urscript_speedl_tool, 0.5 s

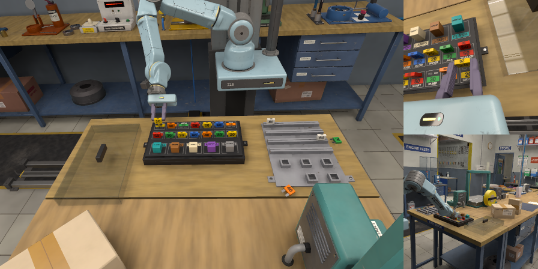R -198 545 723, -2 49 -87, -100 -1 2, 26. Base. Camera 1485, -3 66 75, 100 5 0

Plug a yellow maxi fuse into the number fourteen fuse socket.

speedl(in_tool([-0.011, 0.001, 0.006, 0.01, 0.01, 0.01]), a=5)
rq_move(197)
set_base([0.000, 0.000, 0.000])
